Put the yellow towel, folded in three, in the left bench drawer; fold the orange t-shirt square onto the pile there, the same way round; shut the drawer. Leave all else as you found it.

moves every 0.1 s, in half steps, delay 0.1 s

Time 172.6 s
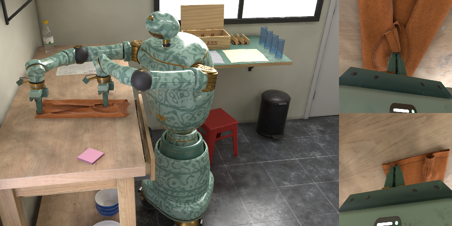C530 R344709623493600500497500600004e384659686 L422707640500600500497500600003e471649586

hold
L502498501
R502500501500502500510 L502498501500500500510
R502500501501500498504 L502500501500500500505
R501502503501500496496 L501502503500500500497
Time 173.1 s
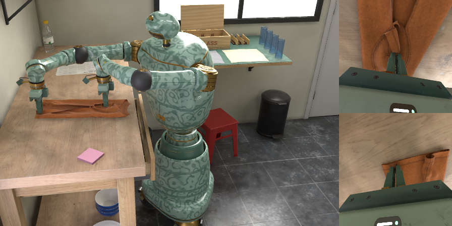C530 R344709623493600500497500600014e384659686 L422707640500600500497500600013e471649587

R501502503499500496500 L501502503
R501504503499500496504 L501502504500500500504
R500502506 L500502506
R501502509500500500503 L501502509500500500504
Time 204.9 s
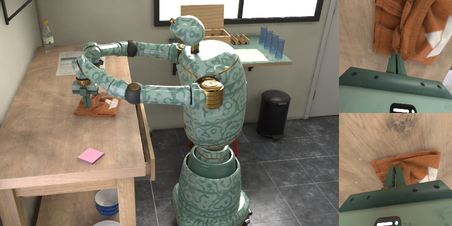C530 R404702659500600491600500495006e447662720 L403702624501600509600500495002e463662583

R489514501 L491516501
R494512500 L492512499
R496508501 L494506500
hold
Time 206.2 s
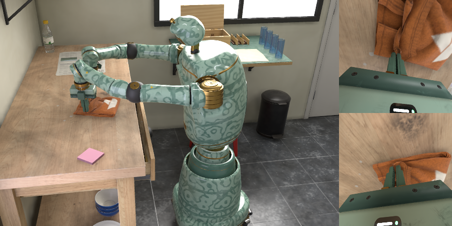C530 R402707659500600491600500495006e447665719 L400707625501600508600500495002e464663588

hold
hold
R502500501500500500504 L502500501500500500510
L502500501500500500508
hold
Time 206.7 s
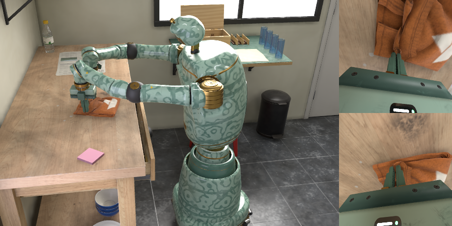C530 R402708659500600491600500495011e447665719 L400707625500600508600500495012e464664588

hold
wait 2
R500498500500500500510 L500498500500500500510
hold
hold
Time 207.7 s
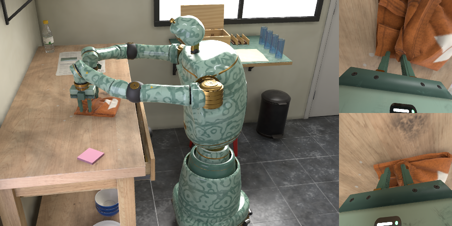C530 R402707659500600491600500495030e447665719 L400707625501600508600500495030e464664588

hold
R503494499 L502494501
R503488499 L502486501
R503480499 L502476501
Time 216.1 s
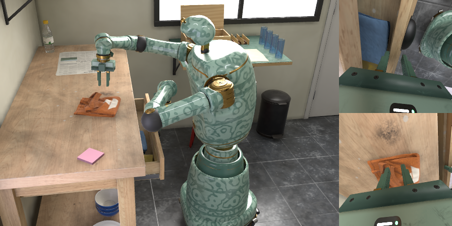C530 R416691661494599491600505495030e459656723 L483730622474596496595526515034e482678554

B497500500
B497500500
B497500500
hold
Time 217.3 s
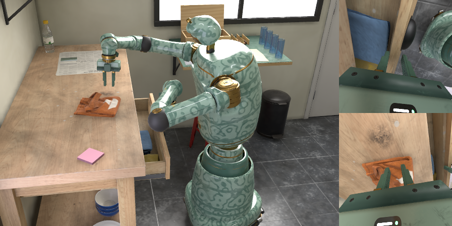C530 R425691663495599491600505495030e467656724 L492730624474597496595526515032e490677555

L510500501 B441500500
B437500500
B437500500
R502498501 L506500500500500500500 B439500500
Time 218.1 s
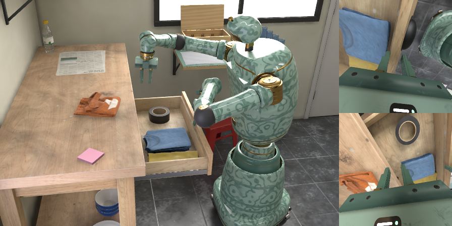C530 R470691670494599491600505495030e511656731 L537729631474596496595526515031e534678562

hold
hold
hold
hold
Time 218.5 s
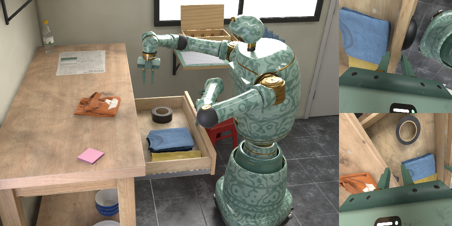C530 R472691670495599491600505495030e515656732 L539730631474597496595526515031e538678562

hold
hold
hold
hold
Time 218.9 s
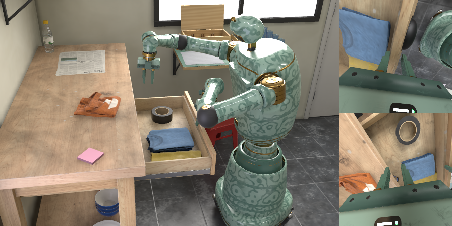C530 R472691670494599491600505495030e515656732 L539730631474597496595526515031e538678562

L502492501
R500500500 L504484501
R499500497 L506476502
R499502497500500500503 L504470501500500500503
R499502497 L502466501
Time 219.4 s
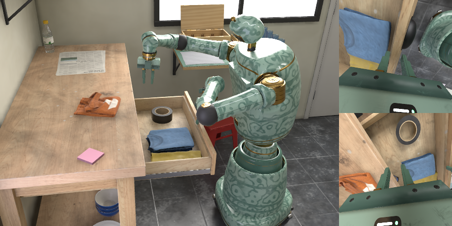C530 R471691670494599491600505495030e515656731 L540727631474597496595526515031e537675563

R497502497 L500464500
R496502494499500502500 L496460501
R496504492 L492458499
R496504492 L490460499e500472494
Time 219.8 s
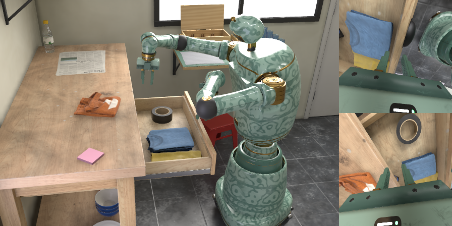C530 R471692669494599491600505495033e514656730 L540720631474597496595526515034e536667563

R494504494 L490462499e501478496
R494506494 L486466497
R494506492501498503503 L480468497500500500503
R494506492 L472470497501502498500
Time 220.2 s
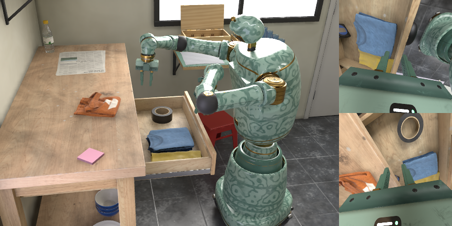C530 R469693668494599491600506495033e514657729 L537712631474597496595526515034e537662562

R492504491 L464470494501502496500
R492506491 L458470494503504497500
R492506491499500502500 L454472493503504497500
R493506489 L449474493503504497500
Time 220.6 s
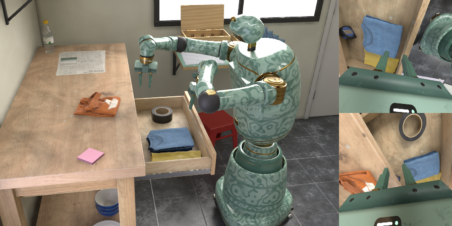C530 R468694666493599492600507496036e514657726 L530706630476597497596524513037e538659559

R491506490499500502503 L447476494503504497503e502510494
R491506490 L447480494501506498500e500514500
R492508491 L445484494501506498500
R492506491501498503500 L447488494503506497500
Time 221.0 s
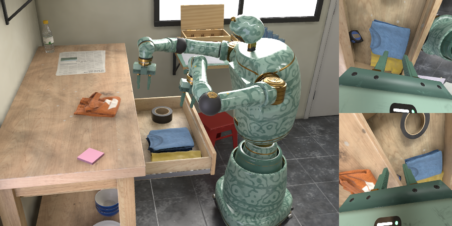C530 R466696664492599491600507496039e513658724 L519701628479598500597521510040e539661558

R492508491 L448492497503504497500
R492506491499500502500 L448496497503504499500
R492506491499500502500 L448498499503504499500
R494506492 L444500498503504499500
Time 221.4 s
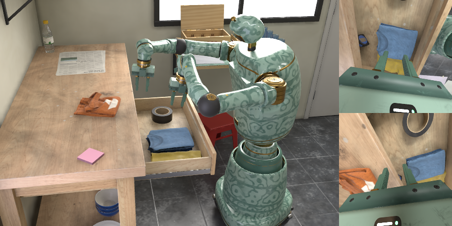C530 R464698662491599492600509496039e513658721 L507699627482598502598518507040e538663559

R494506492499500502503 L439500498501504498500e490522524
R494506492 L435502499501504498500
R492504493 L433500498503504499503
R494502494 L431500497503504499500
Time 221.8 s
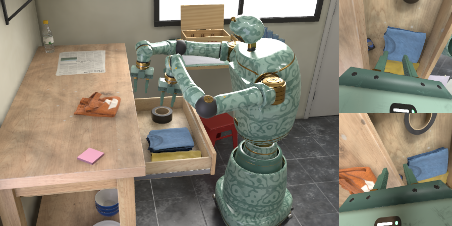C530 R462699660490599491599510496042e512660720 L495699627484599504599515504040e536667564

R496502492 L433500498503504499500
R498504495501498503500 L432500500503504499500
R497502497 L433500498503504499500
R497502497 L437500499503504499500
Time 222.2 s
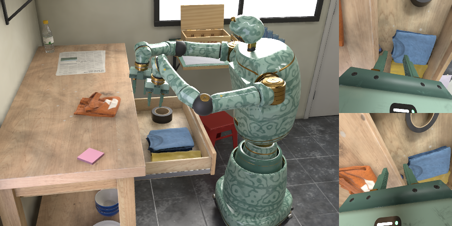C530 R461700659490599491599510497042e512660717 L480700626487599507599513502043e533669572

R498500495500500500503 L441500499502504501500
L447500501500504500500
L451498500
R502500501 L460496501502502501500
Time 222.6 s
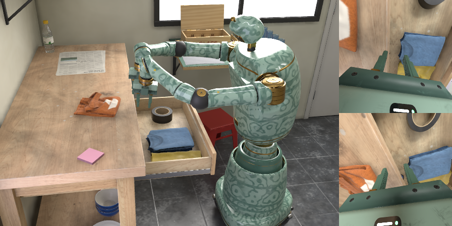C530 R460701658489599492599510497045e512660716 L467700626490599508599510499043e531667583

L466498499
L477498499
L485498499
L493496502499502502500
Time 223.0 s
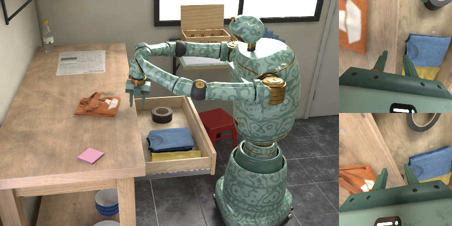C530 R460701658489599492599510497045e512660716 L460701626491599509600510498043e531662593

hold
L500498500
hold
hold
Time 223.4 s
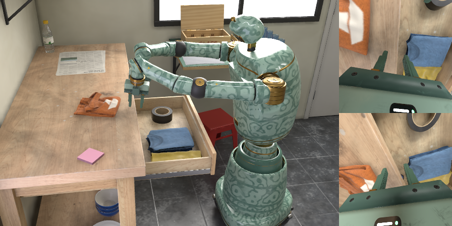C530 R460701658489599492599510497045e512660716 L459700626490599509599510497043e531661595

B501500500
B503500500
R500498500 B505500500
B508500499
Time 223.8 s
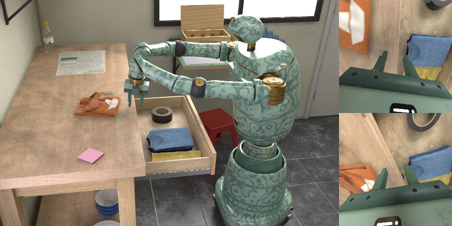C530 R460701658489599492599510497045e512660716 L459700626490599509599510497043e530661595

B510501499
B512501499
B513501499
B515500499
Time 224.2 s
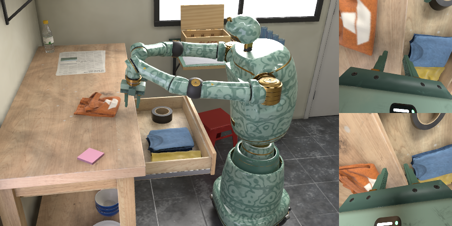C530 R455701657489599492599510497045e508660716 L454700625490599509599510496043e526661594

B516500499
B517501499
B518501499
B518501499
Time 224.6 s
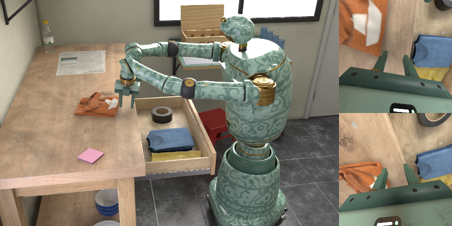C530 R449701657489599492599510497045e502660715 L447700625490599509599510496043e520661593

B518501499
B518501499
B517500499
B516500499
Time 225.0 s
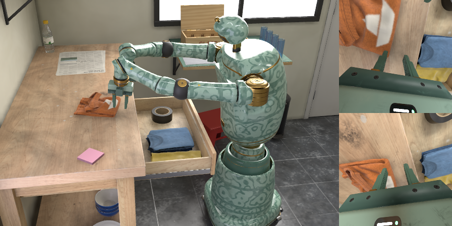C530 R441701655489599492599510496045e494660714 L440700623490599509599510496043e512661592

B515501499
B514501499
B512500499
B510500499
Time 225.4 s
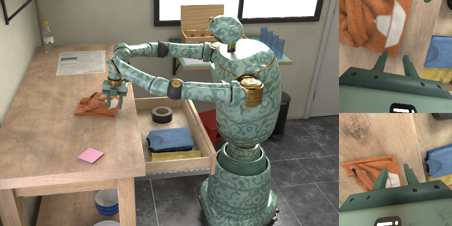C530 R435701655489599492599510496045e488660713 L434700623490599509599510496043e506661591

B508500499
B505500500
B503500500
hold
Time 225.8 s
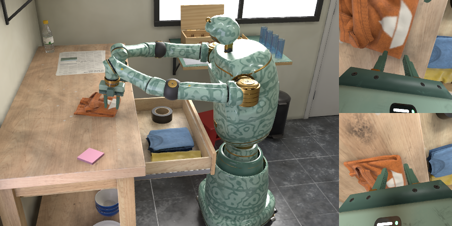C530 R432701655489599492599510496045e485660713 L431701623490599509599510495043e502661591

hold
hold
R502504501 L502504501
R500510500 L502510501
R500516500 L504516501500498500500
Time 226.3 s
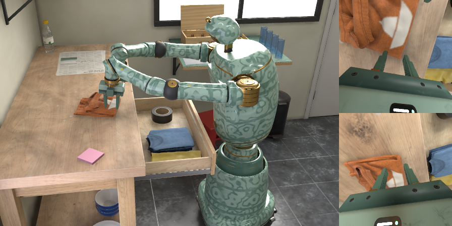C530 R432701655489599492599510496045e485660713 L431701623490599509599510495043e502661591

R501522498 L504520501
R503522499 L503522503
R501520498 L503520503
R500516500 L502516501
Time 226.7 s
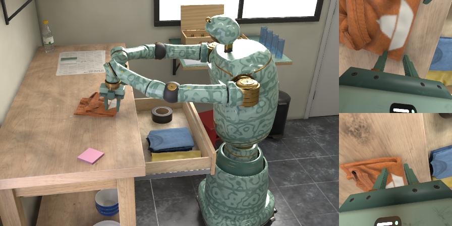C530 R432706655489599492599510496045e485663713 L431705623490599509599510496043e502665590

R502514501 L500512500
R502512501 L502512501
R502510501 L502510501
R500508500 L503508499
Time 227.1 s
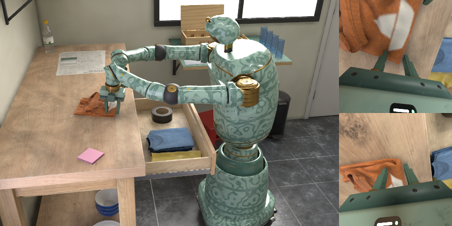C530 R432709655489599492599510496045e485665713 L431708623490599509599510496043e502666589

R500506500 L502506501
R502506501 L502506501
R502504501 L500504500
hold
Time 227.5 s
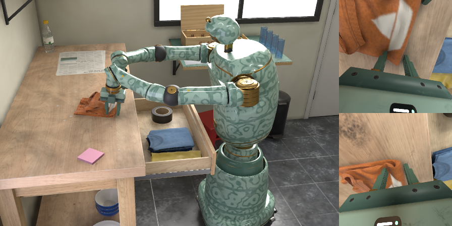C530 R432710655489599492599511496045e485666713 L432710623490599509599510496043e502668589

hold
hold
R500502500 L500502500
R500504500500498500495 L500504500500500500495
hold
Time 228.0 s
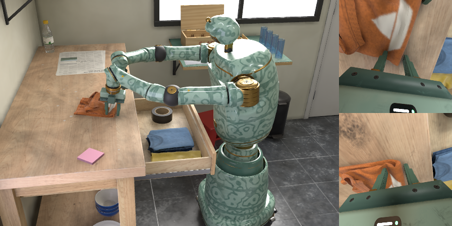C530 R432711655489599492599511496044e485666713 L431710623490599509599511496043e502668589

hold
hold
R502502501501500498495 L500504500500500500496
R500502500
